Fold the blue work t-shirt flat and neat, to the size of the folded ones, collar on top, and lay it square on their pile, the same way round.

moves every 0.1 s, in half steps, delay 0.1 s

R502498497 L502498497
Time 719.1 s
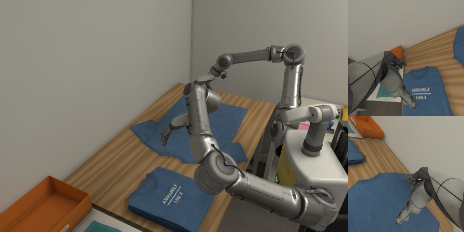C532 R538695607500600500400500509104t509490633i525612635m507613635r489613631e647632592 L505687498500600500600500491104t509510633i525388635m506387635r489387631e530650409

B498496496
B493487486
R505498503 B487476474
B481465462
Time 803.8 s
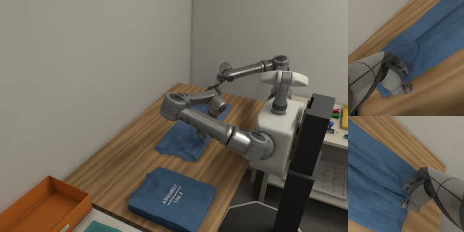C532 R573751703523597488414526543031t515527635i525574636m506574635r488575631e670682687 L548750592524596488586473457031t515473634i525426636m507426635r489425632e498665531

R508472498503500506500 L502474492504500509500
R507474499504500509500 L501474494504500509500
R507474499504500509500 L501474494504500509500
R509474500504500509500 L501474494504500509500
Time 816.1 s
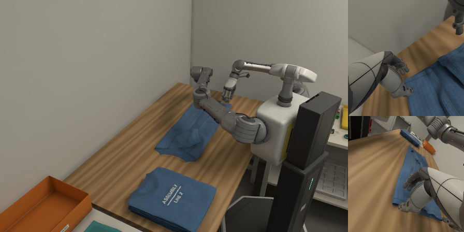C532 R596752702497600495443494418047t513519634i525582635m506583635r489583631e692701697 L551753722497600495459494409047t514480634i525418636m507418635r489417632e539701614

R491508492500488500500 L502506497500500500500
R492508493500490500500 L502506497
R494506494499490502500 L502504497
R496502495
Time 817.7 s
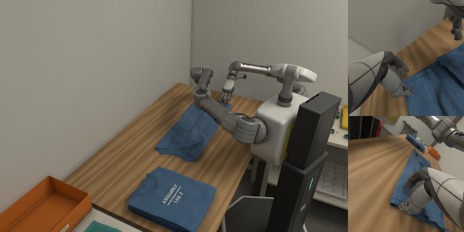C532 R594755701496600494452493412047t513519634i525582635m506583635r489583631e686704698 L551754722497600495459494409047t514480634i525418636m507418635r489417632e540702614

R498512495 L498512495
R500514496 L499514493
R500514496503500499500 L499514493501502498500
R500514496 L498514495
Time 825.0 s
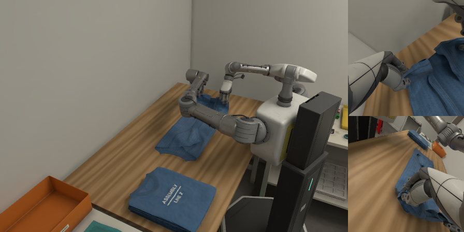C532 R588749688502600502453503412000t518546632i525561635m507561634r489557631e682702699 L544749710500600501459501409003t518455632i525436636m507436635r489442632e519705600

R488478473504500497500t501515494e478486502 L487476474504500497500t501486494
R489480475504500497500t501515494e480484503 L489480475t501486494e482492483
R490482476504500497500t501515494 L492482477503500499500t501486494e482488483
R491484479504500497500t501515494 L492484482t501486494e487496486
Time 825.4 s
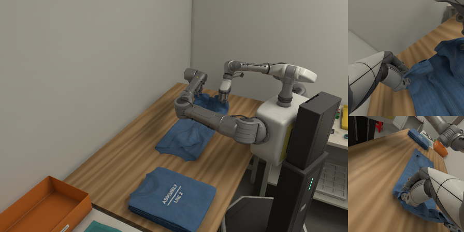C532 R586745683504600506453507412000t518546632i525561635m507561634r489557631e679698699 L542745705502600503459503409003t518455632i525436636m507436635r489442632e513704595

R494492485503500499500t501515494 L493490487t501486494e496502495
Rt501515494 Lt501486495
Rt501515493 Lt501486495
R501498498t501515493 Lt501486494
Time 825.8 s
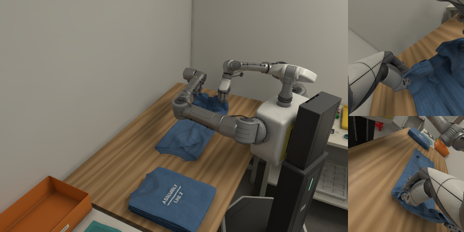C532 R584743680505600508453509412000t518546633i525561635m507561634r489557631e678697699 L540743702502600504459504409003t518455632i525436636m507436635r489442632e510703592

Rt501515494 Lt501486494
Rt501515494 Lt501486494
Rt501515494 Lt501486494
Rt501515494 L500500500t501486494
Rt501515494 Lt501486494
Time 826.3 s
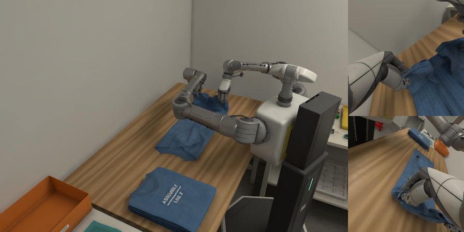C532 R585743680504600507453509412000t518546632i525561635m507561634r489557631e678697699 L540743702502600504459504409003t518455632i525436636m507437635r489442632e511703592

Rt501515493 Lt501486494
Rt501515493 Lt501486494
Rt501515493 Lt501486495
Rt501515494 Lt501486495
Rt501515494 Lt501485494
R498494495t501515494 L498494492t501485494
R495486488503500499500t501515494 L496486486501500498500t501486494
R492480482t501515494 L492480482t501486494
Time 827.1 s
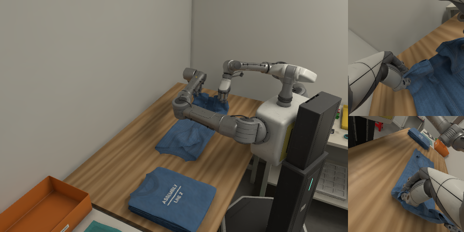C532 R584743680504600507453508412000t518546632i525561635m507561634r489557631e677697699 L540743702502600504459504409003t518455632i525436636m507437635r489442632e510703592

R489478478503500499500t501515494 L489478478503500499500t501486494
R489476478504500497500t501515493 L489476478t501486494
R490476476t501515493i498489496m499495498 L490476476503500499500t501486494
R490474476503500499500t501515493 L490474476t501486494
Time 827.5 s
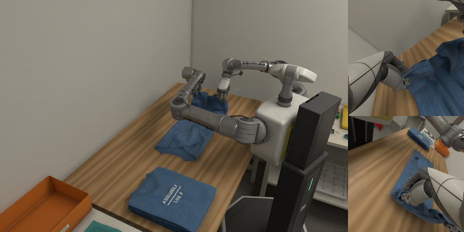C532 R582738677506599510453511412000t518547633i525561635m507561634r489557631e675695699 L538738699502600505459506409003t518455632i525436636m507437635r489442632e507702589

R490474474504500497500t501515494 L490474474501500498500t501486494
R488474473504500497500t501515494 L488472473502502497500t501486495
R485472469504500497500t501515494 L485474469504502497500t501486495
R485472469t501516494 L484474468503500499500t501486494
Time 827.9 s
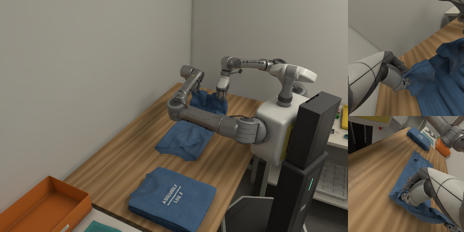C532 R580733672507599512453514413000t518546633i525561635m506560634r489557631e671692699 L536733694504600507459508409003t518455632i525436636m507437635r489442632e503700584

R485472469504500500500t501516494 L486472467503500499500t501485494
R485472466505500498500t501516494 L486470467t501486494
R484470463504500497500t501516493 L483470465503500499500t501486494
R484470463504500497500t501516493i498488495r500499500 L482470462504500497500t501486494e481486469
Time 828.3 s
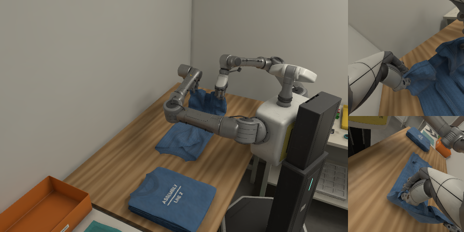C532 R577727665508598515453517413000t518547633i525561635m506560634r489557631e665688699 L533727687504600509459510409003t518455632i525436636m507437635r489442632e499699577

R482472462505500498500t501516493 L483472461t501486494
R481472460505500498500t501516493e461474492 L483472461504500497500t501486494
R481472457504500497500t501516493 L481470460t501486494
R481470457504500497500t501516493 L479468456504500497500t501486495
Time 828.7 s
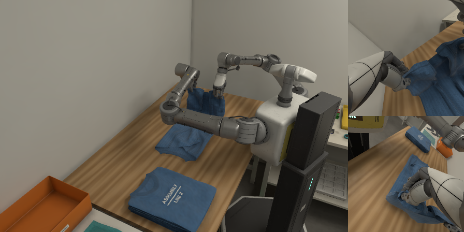C532 R573721658510598519454521414000t518547633i525561635m506560634r489556631e657683698 L529721680505599512459513410003t518455632i525436636m507437635r489442632e494696569

R481468457506500497500t501516493 L480470454t501486495
R480466454506500497500t501516493 L480468454504500497500t501486494
R478468453505500498500t501516493 L480468454t501486494
R477472451505500498500t501516493 L478470453504500497500t501486494
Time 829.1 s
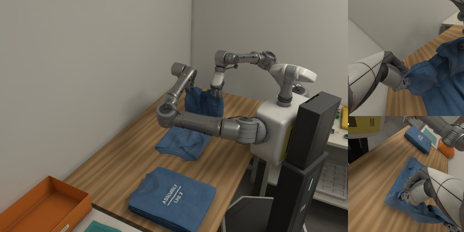C532 R568715648513597523454526415000t518547633i525561635m506560634r489556631e648677695 L524715670507599515459516410003t518455632i525436636m507437635r489442632e490694559

R477474451505500498500t501516493 L476474452504500497500t501486494
R477478451504500497500t501516493 L477478451504500497500t501486494
R479484452504500497500t501516493 L477482451504500497500t501486494
R479492452506500497500t501516493 L477490451503500499500t501486495
